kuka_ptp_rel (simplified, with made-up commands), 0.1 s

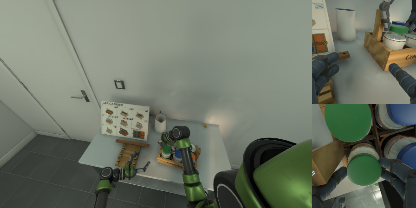R joints 11 -4 121 31 -92 136, 456 -233 128, -3 1 -100, -73 -68 2, 52, tips 0 -36 145, 12 33 147, -12 34 147. L joints -10 -3 82 81 -89 -3, 470 -62 82, 49 -85 -21, -87 -50 0, 85, tips 0 52 145, 12 -51 147, -12 -51 147. Torso joints 704. Base. Head -20 41. Camera 112 -29 879, 71 -26 -65, -34 -94 0

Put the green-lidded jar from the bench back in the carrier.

R: GRIP(56.3)
R: SET_thumb({thumb_x 0.0, thumb_y -1.6, thumb_z 0.1})
R: SET_index({index_x 0.0, index_y 1.8, index_z 0.1})
R: SET_middle({middle_x 0.0, middle_y 1.7, middle_z 0.1})
L: GRIP(86.0)
